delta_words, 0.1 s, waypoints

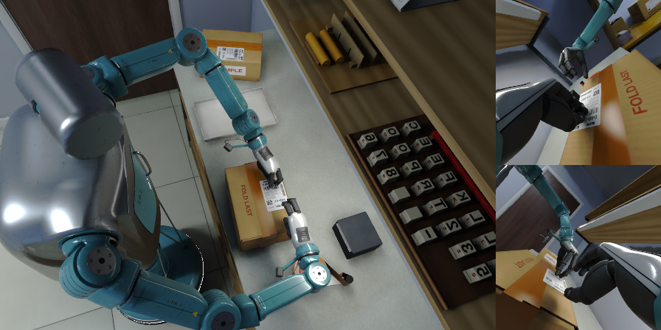R 159 996 396, -19 68 71, -7 -73 68, 38, tips 15 20 124, 21 74 126, 4 74 126. L 121 1031 514, 22 93 -28, -58 36 73, 0, tips 13 -45 120, 23 -50 126, 3 -50 126. Base. Camera 1161, 4 87 49, 100 -4 0

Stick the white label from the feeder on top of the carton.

R right 1 up 25 near 61 tipnear 7 cw 3 tipright 3 open 13t500493500i500507500m500507500 L right 3 up 9 near 20 tipaway 0t500501501i500498501m501500500 B500500500
